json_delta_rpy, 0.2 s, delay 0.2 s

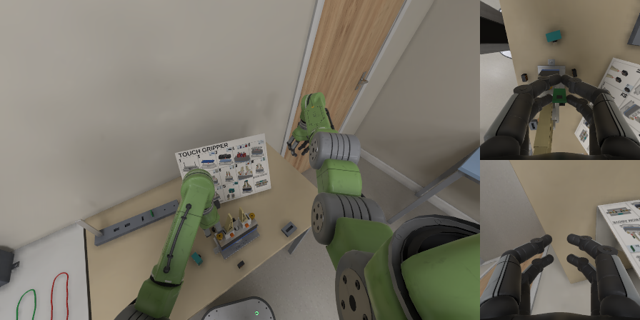R 663 -421 202, 0 0 -100, -1 100 0, 22, tips 18 -19 146, 18 19 147, -18 19 146, -18 -19 146. L 389 34 186, 1 1 -100, 94 34 1, 0, tips 18 8 146, 18 -5 146, -18 -19 146, -18 18 146. Base. Camera 112 -18 820, 66 -14 -74, -21 -98 0

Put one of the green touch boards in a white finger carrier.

{"left": {"position": {"x": -3.6, "y": -7.6, "z": -4.1}}}
